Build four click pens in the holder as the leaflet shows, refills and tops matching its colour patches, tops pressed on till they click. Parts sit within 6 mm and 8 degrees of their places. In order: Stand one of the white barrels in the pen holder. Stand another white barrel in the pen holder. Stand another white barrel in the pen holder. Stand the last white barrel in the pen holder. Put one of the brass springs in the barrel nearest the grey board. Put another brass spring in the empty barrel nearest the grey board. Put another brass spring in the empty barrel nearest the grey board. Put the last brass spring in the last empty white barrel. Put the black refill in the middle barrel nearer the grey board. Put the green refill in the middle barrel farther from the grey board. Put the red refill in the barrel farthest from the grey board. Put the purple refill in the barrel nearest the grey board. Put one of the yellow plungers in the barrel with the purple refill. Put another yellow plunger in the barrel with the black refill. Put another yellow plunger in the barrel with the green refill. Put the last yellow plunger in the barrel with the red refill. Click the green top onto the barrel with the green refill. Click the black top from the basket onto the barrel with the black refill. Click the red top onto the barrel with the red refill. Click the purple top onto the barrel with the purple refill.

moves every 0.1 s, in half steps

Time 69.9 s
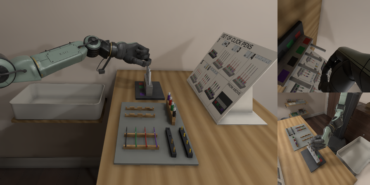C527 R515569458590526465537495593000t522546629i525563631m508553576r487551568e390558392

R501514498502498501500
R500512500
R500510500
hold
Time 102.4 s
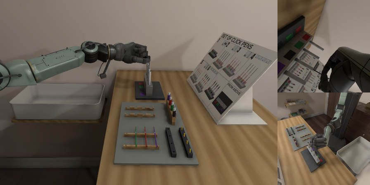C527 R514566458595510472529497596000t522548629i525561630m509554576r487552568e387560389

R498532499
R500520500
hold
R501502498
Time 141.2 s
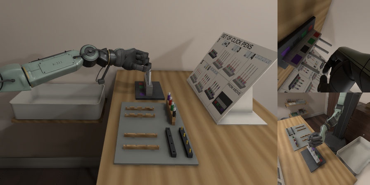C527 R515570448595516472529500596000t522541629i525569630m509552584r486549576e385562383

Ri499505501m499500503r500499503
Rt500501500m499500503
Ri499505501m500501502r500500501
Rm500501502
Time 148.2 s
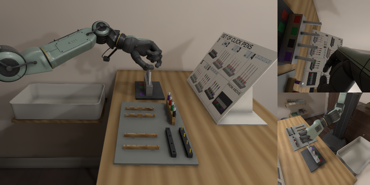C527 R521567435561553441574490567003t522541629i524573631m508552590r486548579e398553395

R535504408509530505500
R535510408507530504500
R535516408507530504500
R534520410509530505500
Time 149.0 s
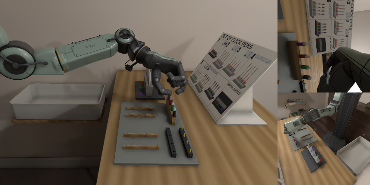C527 R533576397529565429595490529003t522541629i524573631m508552590r486548579e412548389

R532540420507526504500
R528538425507524504500
R521538444506518502500
R514534464504512501500
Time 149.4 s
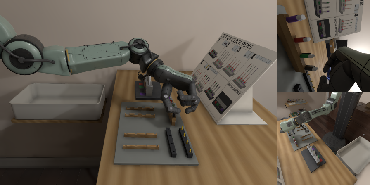C527 R539586380513569429599491510003t522541629i524573631m508552590r486548579e420543386

R507520483
hold
hold
hold
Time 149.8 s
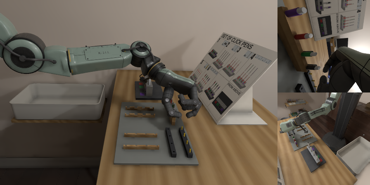C527 R540588379512570429599491508003t522541629i524573631m508552590r486548579e422542385

R499516502502500501500
R499532502
R500534500
R500528500
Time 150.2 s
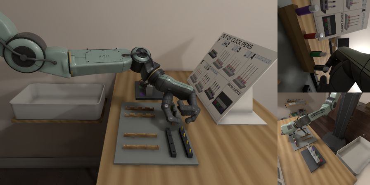C527 R540594379512570430599492508003t522541629i524573631m508552590r486548579e422541385

R500524500
R500522500
hold
R500504500
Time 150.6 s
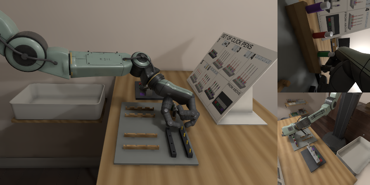C527 R540597379512570430599492508003t522541629i524573631m508552590r486548579e423540386

hold
hold
hold
R500502500
hold
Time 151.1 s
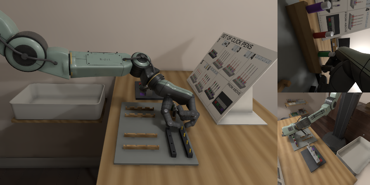C527 R540598379512570430599492508003t522541629i524573631m508552590r486548579e423540386

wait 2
Rt500503500i500496500
Rt500504500i500495500
Rt500504500i501495500
Rt500503500i501494500
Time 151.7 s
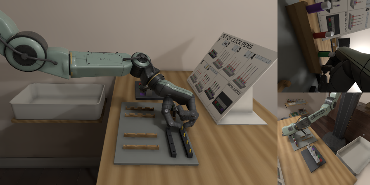C527 R540598379512570430599492508000t522544629i525568631m508552590r486548579e423540386

Rt500503500i501495500
Rt500503500i500496500
Rt500504500
Rt500500499i500499499
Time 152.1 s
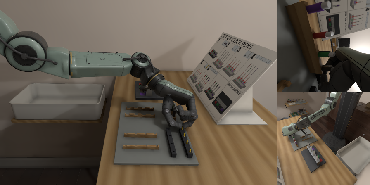C527 R540598379512570430599492508000t522547629i525564632m508552590r486548579e423540386

R500496500t500501499i500497498m500500498r500500499
R500486500m500500496r500501497
R498476499
R498466499m500500497r500501497
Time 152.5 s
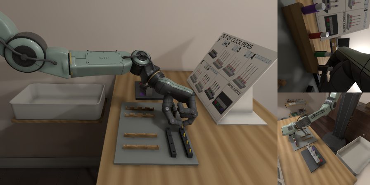C527 R539595379512570430599492508000t522547629i525564631m508552586r486549577e422541385

R500460500m500500498
R502458501
R500470500
R500486500500500500500
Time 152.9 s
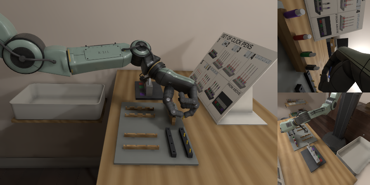C527 R540587379512570430599492508000t522547629i525564631m508552585r486550575e421542385

hold
hold
R493478519498492499500
R482458543494482498500
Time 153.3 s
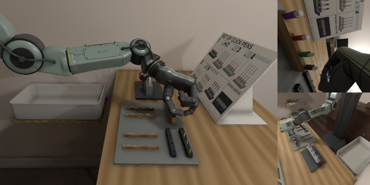C527 R539585381514570430599491511000t522547629i525564631m508552585r486550575e420543385

R473450563492474498500
R469450577490470497500
R467456586488470497500
R466466590490470497500
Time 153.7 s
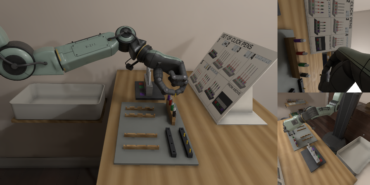C527 R533574397531565430594491533000t522546629i525564631m508552585r486550575e411549388

R463474592490470497500
R463480592490472497500
R463486594490472497500
R465488594490472497500
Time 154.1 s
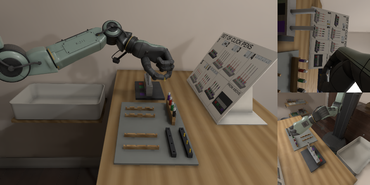C527 R526569418547559434584492554000t522546629i525564631m508552585r486550575e404552392

R463490594490472497500
R463490592492472498500
R464492588492474498500
R469500579492476498500
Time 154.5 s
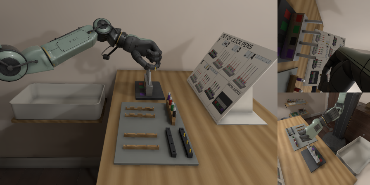C527 R519566438561553442571495570000t522546629i525564631m508552585r486550575e399553396

R478514560494482498500
R486524538498488499500
R493518517500494500500
R497508503
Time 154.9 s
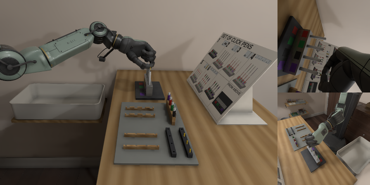C527 R515570448567551446564497577000t522546629i525564631m508552585r486550575e396553397

hold
hold
R500506500
R499512502499500498500
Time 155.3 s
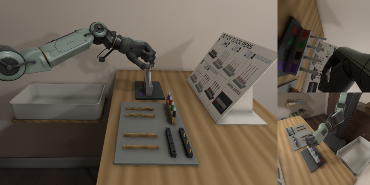C527 R515570448567551447564497577000t522546629i525564631m508552585r486550575e396553397

R499514502
R500510500
R500506500
hold
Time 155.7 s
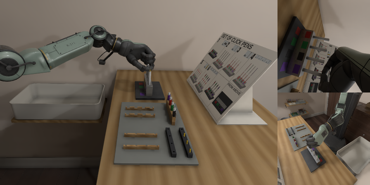C527 R515572448568550446564496577000t522546629i525564631m508552585r486550575e396554397

hold
hold
Ri500499499
Rt500501500i500499500
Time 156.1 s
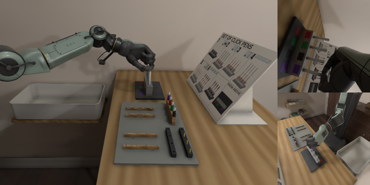C527 R515572448568550446564496577000t522547629i525564631m508552585r486550575e396554397

Rt500499500i500501500
hold
Rt500498500i500502500
Rt500498500i500502500
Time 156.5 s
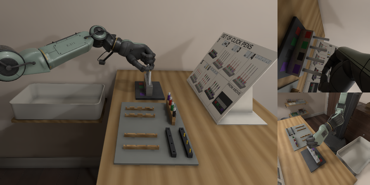C527 R515573448568550446564496577000t522545629i525565631m508552585r486550575e396554397

Rt500495500i499506500
Rt500494500i498510500m500500502r500499502
Rt500497500i498510500m500500503r500499503
Ri499504500r500499504
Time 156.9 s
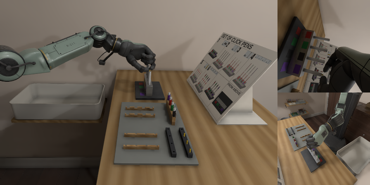C527 R515573448568550446564497577005t522540629i524575631m508552587r486549577e396554397

Ri500499500m500500503
hold
R502490494500502500500i500498500
R506472485
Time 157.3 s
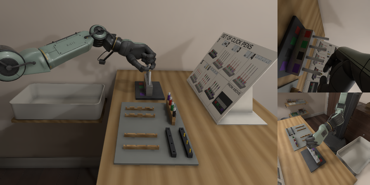C527 R515571447567550446564497577003t522540629i524573631m508552589r486548579e396554397

R514474462504506501500
R524494432507512504500
R530512411507514504500
R534516405507516504500
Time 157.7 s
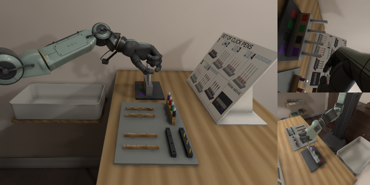C527 R520571432561554443570495571003t522540629i524573631m508552589r486548579e397555393

R534516405509516505500
R533516407509516505500
R531518409507516504500
R531518407507516504500
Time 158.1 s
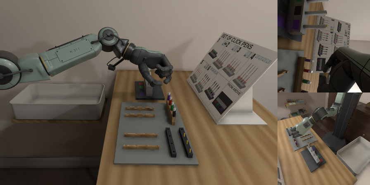C527 R527575411552560440579493561003t522540629i524573631m508552589r486548579e400555386

R531518407507516504500
R533520407507514504500
R533522409508514502500
R533522409508516502500
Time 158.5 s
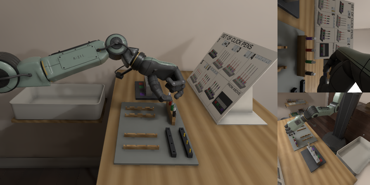C527 R534580390544565438585492551003t522540629i524573631m508552589r486548579e404555380

R530522411507516504500
R529522415507514504500
R525524428507512504500
R518526447506508502500
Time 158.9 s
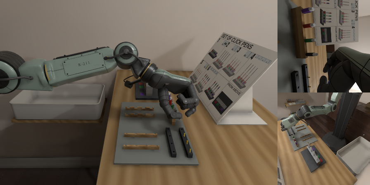C527 R540585373535570438591492542003t522540629i524573631m508552589r486548579e409553375

R510522470502504501500
R503510488500502500500
hold
hold
hold
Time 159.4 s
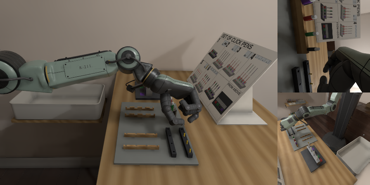C527 R540587370534570438591492540003t522540629i524573631m508552589r486548579e410552374

R499518502
R499534502
R499536502
R499530502
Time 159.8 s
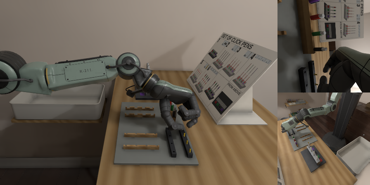C527 R540593371534570438591492540003t522540629i524573631m508552589r486548579e410552374

R500526500
R498522499
R500512500
R500506500
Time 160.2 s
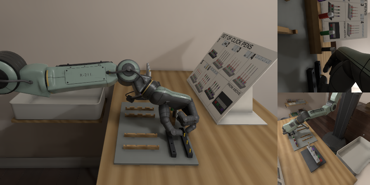C527 R540597371534570438591492540003t522540629i524573631m508552589r486548579e410552374

hold
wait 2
R501500498
hold
hold
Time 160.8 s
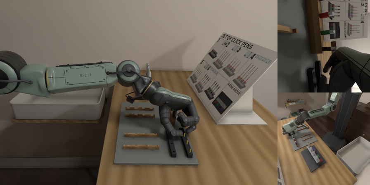C527 R540598371534570438591492540003t522540629i524573631m508552589r486548579e410552374

hold
Rt500503500i500496500
Rt500504500i500495500
Rt500504500i501495500
Rt500504500i501495500
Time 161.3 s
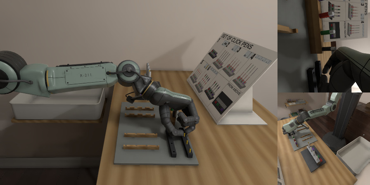C527 R540598371534570438591492540000t522544629i525568631m508552589r486548579e410552374

Rt500503500i501495500
Rt500504500i500495500
Rt500504500
Rt500501499i500498499
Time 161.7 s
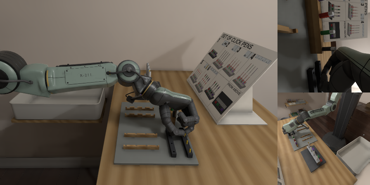C527 R540598371534570438591492540000t522547630i525564632m508552589r486548579e410552374

R500494500i501497498m500500498r500500498
R500486500t501502498i501496497m500500497r500500497
R500476500i501497498m500500496r500500497
R498468499m500500497r500501497
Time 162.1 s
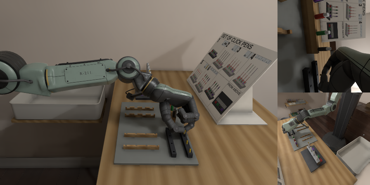C527 R540594371534570438591492541000t522546629i525563631m508552585r486548576e410552373

R500460500
R500460500
R500468500
R500484500
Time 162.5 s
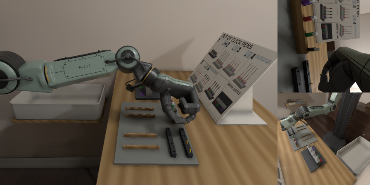C527 R540586371534570438591492541000t522546629i526563631m508552584r486549575e410552373

hold
hold
hold
R493490525498498499500
R484476552494494498500
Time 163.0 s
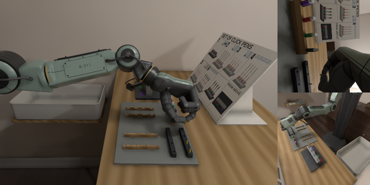C527 R540586373535570438591492541000t522546629i526563631m508552584r486549575e410552374

R477466572493492496500
R474462582493492496500
R472460588493492496500
R473462586492492498500
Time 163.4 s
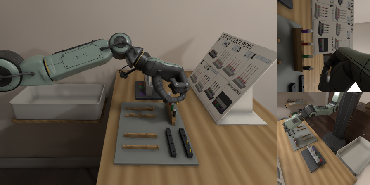C527 R535577390541566436588491547000t522546629i526563631m508552584r486549575e406553380

R473462586492492498500
R472462588490492497500
R472464588490490497500
R474466588493490496500
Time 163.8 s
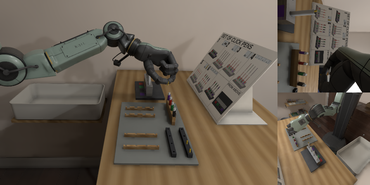C527 R529569409547560435584493554000t522546629i526563631m508552584r486549575e404553388

R474470590493492496500
R471474592492492498500
R471482594492490498500
R471488594493490496500
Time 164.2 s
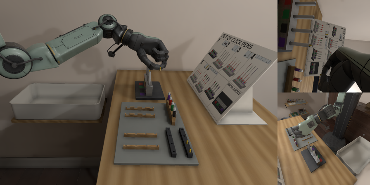C527 R523563430553555435580494560000t522546629i526563631m508552584r486549575e403550397

R471498594493492496500
R471508592492492498500
R473516586492492498500
R476524574493492496500
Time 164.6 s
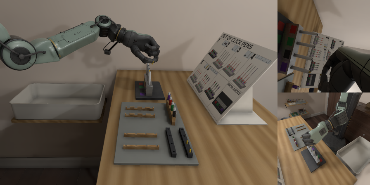C527 R517564450558550435576496565000t522546629i526563631m508552584r486549575e402547406

R484530554497494497500
R490534530498496499500
R496522514
R499506504
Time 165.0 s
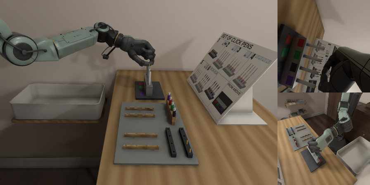C527 R515570458560547435574497567000t522546629i526563631m508552584r486549575e401545410

hold
hold
R500504500502498499500
R500510500503498495500
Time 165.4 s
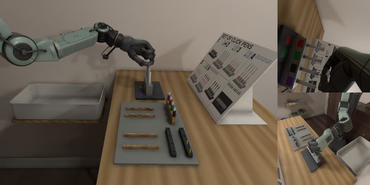C527 R515570458561548436574496567000t522546629i526563631m508552584r486549575e401545409

R501512498
R501512498
R500506500
hold
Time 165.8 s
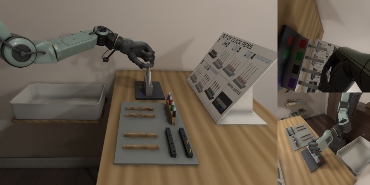C527 R515572458562547437573494568000t522546629i526563631m508552584r486549575e400546409

hold
hold
Rt500502499i500499499
Rt500499500i500499500
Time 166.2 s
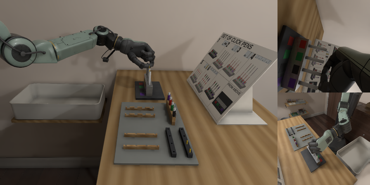C527 R515572458562547437573494568000t522546629i525563631m508552584r486549575e400546409

Ri500501500
hold
Rt500499500i500502500
Rt500498500i500502500
